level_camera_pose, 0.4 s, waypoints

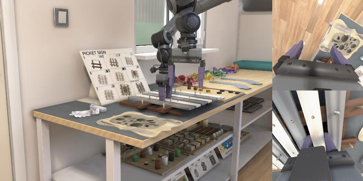R 142 309 1423, 1 100 -1, -64 0 -77, 46. L 175 173 1052, 0 100 0, -91 0 41, 94. Base. Camera 354, 0 19 98, 100 0 0
R535577606501600499436500423046 L544543513500600500409500541094 B500500500

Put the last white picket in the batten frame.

R537568608501600499436500423054
